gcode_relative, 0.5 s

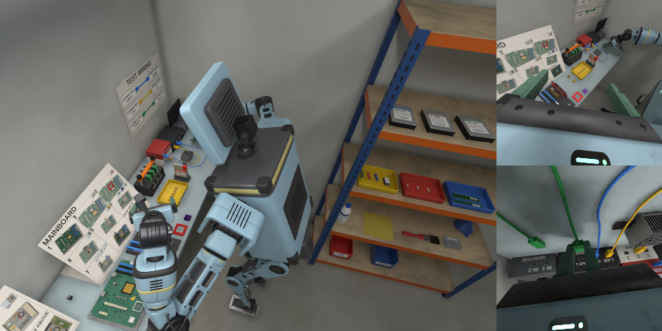R 574 -430 45, 55 19 -82, -33 95 1, 19. L 309 291 407, 56 -66 -50, -76 -65 2, 110. Base. Camera -142 709 1174, 21 -67 -72, -94 -35 5

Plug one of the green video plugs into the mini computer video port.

T1 G91 G1 X49.8 Y-21.1 Z-4.4 A0.2 B0.1 C-10.7 S0.0
